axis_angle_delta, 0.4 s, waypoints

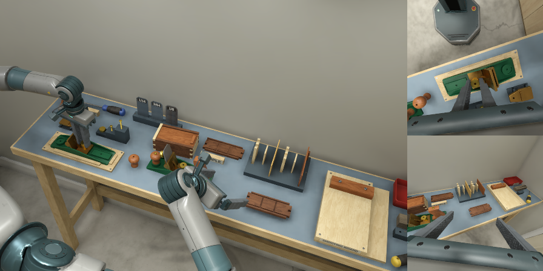R 565 -415 236, 73 -15 -67, -21 -98 0, 128. L 527 194 62, 0 0 -100, -11 99 0, 25. Base. Camera -80 -747 1200, 58 38 -72, 59 -81 4

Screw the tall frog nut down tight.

right position: 0.0 0.0 0.0
left position: 0.0 0.0 -0.1; rotation: 0.00 0.00 -1.00 43.3; gripper: 0.0
base: 0.0 0.0 0.0
